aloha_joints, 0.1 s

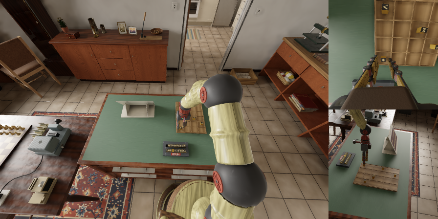R joints -20 29 26 96 0 29 4, 554 193 64, 0 0 -100, 27 -96 0, 32. Torso joints 261. Base. Camera 50 212 943, 58 14 -81, 23 -97 0
[-0.350, 0.502, 0.449, 1.679, 0.005, 0.506, 0.076, 0.24, 0.261, 0.000, 0.000, 0.000]

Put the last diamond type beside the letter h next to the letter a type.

[-0.350, 0.522, 0.459, 1.670, 0.005, 0.486, 0.076, 0.24, 0.261, 0.000, 0.000, 0.000]
